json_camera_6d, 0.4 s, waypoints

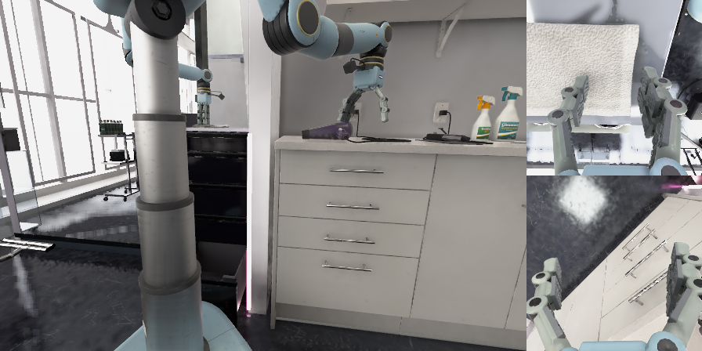R 289 -155 691, -9 98 15, -60 -18 78, 104. L -305 -277 1244, -3 98 21, -15 20 -97, 55. Camera 968, 2 -98 -20
{"right": {"position": [0.289, -0.155, 0.691], "rotation": [-0.794, 0.024, -0.607, -0.601, -0.175, 0.780], "gripper": 0.104}, "left": {"position": [-0.305, -0.277, 1.244], "rotation": [0.989, 0.057, -0.139, -0.148, 0.200, -0.969], "gripper": 0.055}}

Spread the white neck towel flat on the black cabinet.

{"right": {"position": [0.289, -0.155, 0.691], "rotation": [-0.794, 0.024, -0.607, -0.601, -0.175, 0.780], "gripper": 0.104}, "left": {"position": [-0.308, -0.314, 1.256], "rotation": [0.903, 0.098, -0.419, -0.431, 0.189, -0.883], "gripper": 0.050}}
